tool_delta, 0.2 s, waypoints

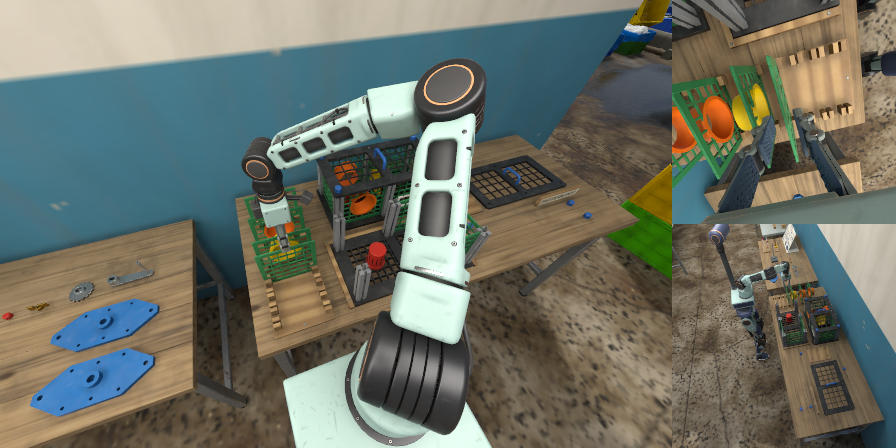R -149 605 443, 0 100 0, 33 0 -94, 30. Base. Head -20 50. Camera 819, 0 77 64, 100 0 0

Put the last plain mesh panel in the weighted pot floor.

R499500537500500500490 B500500500
